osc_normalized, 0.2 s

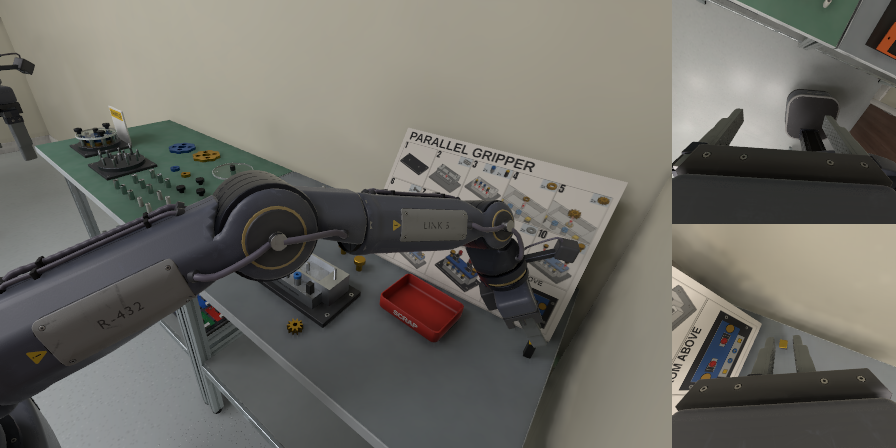R 578 -725 61, 11 -57 -81, -98 -18 0, 24. L 434 296 230, 0 0 -100, 0 -100 0, 110. Base. Camera 93 -574 494, 78 33 -53, 41 -91 4

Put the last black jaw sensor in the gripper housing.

[0.009, -0.001, -0.100, 0.000, 0.000, 0.000, 0.56, 0.000, 0.000, 0.000, 0.000, 0.000, 0.000, -1.00, 0.000, 0.000, 0.000]
